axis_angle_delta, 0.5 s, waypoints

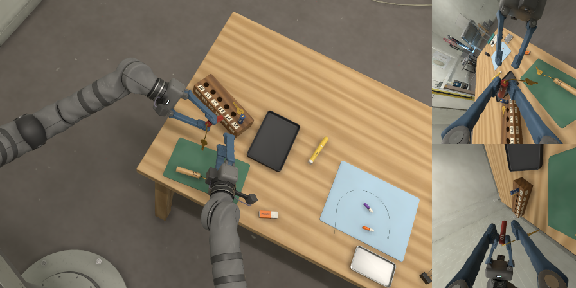R 710 -71 213, 72 59 -35, -40 -5 -91, 36. L 717 7 222, 41 -81 -41, -58 11 -81, 16. Camera 270 -279 1286, 36 19 -91, 72 -68 14

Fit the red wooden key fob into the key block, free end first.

right position: -3.5 -5.1 1.8; rotation: -0.02 0.24 0.97 0.3
left position: 6.1 4.7 0.1; rotation: -0.40 0.52 0.76 25.8; gripper: 0.0
